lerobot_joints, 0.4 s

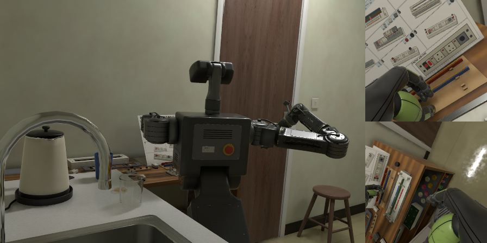R joints 97 126 -73 130 -46 79 -93, 238 -333 242, 14 95 -29, 50 -32 -81, 96, tips 15 -12 123, 21 106 124, 4 106 125, -13 107 122, -28 104 102. L joints 86 1 -91 84 50 -97 101, 519 -61 65, 1 1 -100, -94 -35 -1, 11, tips 15 -34 124, 23 -60 125, 6 -60 125, -10 -40 66, -21 -39 59. Torso joints 350. Base. Camera -1381 457 534, 96 -23 -14, -22 -97 6
{"right_j1.pos": 97.0, "right_j2.pos": 125.7, "right_j3.pos": -73.0, "right_j4.pos": 129.8, "right_j5.pos": -46.4, "right_j6.pos": 78.8, "right_j7.pos": -93.4, "right_grip.pos": 100, "right_thumb_x.pos": 15.0, "right_thumb_y.pos": -12.1, "right_thumb_z.pos": 123.1, "right_index_x.pos": 21.1, "right_index_y.pos": 105.7, "right_index_z.pos": 124.2, "right_middle_x.pos": 4.0, "right_middle_y.pos": 106.4, "right_middle_z.pos": 125.3, "right_ring_x.pos": -12.5, "right_ring_y.pos": 106.7, "right_ring_z.pos": 121.6, "right_little_x.pos": -28.1, "right_little_y.pos": 104.4, "right_little_z.pos": 102.2, "left_j1.pos": 86.2, "left_j2.pos": 1.2, "left_j3.pos": -90.6, "left_j4.pos": 83.8, "left_j5.pos": 49.7, "left_j6.pos": -97.1, "left_j7.pos": 101.0, "left_grip.pos": 12, "left_thumb_x.pos": 15.0, "left_thumb_y.pos": -33.8, "left_thumb_z.pos": 124.4, "left_index_x.pos": 23.5, "left_index_y.pos": -60.2, "left_index_z.pos": 125.5, "left_middle_x.pos": 6.5, "left_middle_y.pos": -59.5, "left_middle_z.pos": 125.4, "left_ring_x.pos": -10.1, "left_ring_y.pos": -40.4, "left_ring_z.pos": 66.2, "left_little_x.pos": -21.4, "left_little_y.pos": -39.4, "left_little_z.pos": 58.6, "t1.pos": 350.3, "forward.pos": 0.0, "left.pos": 0.0, "turn_left.pos": 0.0}

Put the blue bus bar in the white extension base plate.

{"right_j1.pos": 97.0, "right_j2.pos": 125.8, "right_j3.pos": -73.1, "right_j4.pos": 129.7, "right_j5.pos": -46.3, "right_j6.pos": 78.9, "right_j7.pos": -93.5, "right_grip.pos": 100, "right_thumb_x.pos": 14.9, "right_thumb_y.pos": -12.0, "right_thumb_z.pos": 123.1, "right_index_x.pos": 21.1, "right_index_y.pos": 105.6, "right_index_z.pos": 124.2, "right_middle_x.pos": 3.9, "right_middle_y.pos": 106.3, "right_middle_z.pos": 125.3, "right_ring_x.pos": -12.6, "right_ring_y.pos": 106.7, "right_ring_z.pos": 121.6, "right_little_x.pos": -28.2, "right_little_y.pos": 104.3, "right_little_z.pos": 102.2, "left_j1.pos": 84.5, "left_j2.pos": 2.2, "left_j3.pos": -91.2, "left_j4.pos": 77.6, "left_j5.pos": 47.7, "left_j6.pos": -91.3, "left_j7.pos": 96.2, "left_grip.pos": 11, "left_thumb_x.pos": 14.9, "left_thumb_y.pos": -33.9, "left_thumb_z.pos": 124.4, "left_index_x.pos": 23.5, "left_index_y.pos": -60.8, "left_index_z.pos": 125.3, "left_middle_x.pos": 6.8, "left_middle_y.pos": -60.3, "left_middle_z.pos": 125.6, "left_ring_x.pos": -10.1, "left_ring_y.pos": -40.3, "left_ring_z.pos": 65.9, "left_little_x.pos": -20.8, "left_little_y.pos": -39.5, "left_little_z.pos": 59.0, "t1.pos": 350.3, "forward.pos": 0.1, "left.pos": 0.1, "turn_left.pos": 0.0}
